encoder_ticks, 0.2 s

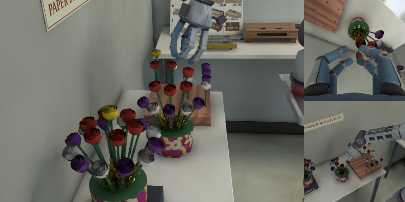R joints -33 8 112 -4 37 -85, 753 284 241, 34 17 -92, -51 86 -3, 27, tips 18 -23 146, 18 20 146, -18 13 143, -18 -12 143. Torso joints 370. Camera 705 1178 575, 14 -87 -47, -99 -13 -5
1674,2137,3328,2006,2473,1077,27,18,-23,146,18,20,146,-18,13,143,-18,-12,143,370

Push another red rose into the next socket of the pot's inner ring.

1685,2144,3331,2011,2463,1063,39,18,-28,146,18,27,146,-18,27,146,-18,-27,146,370
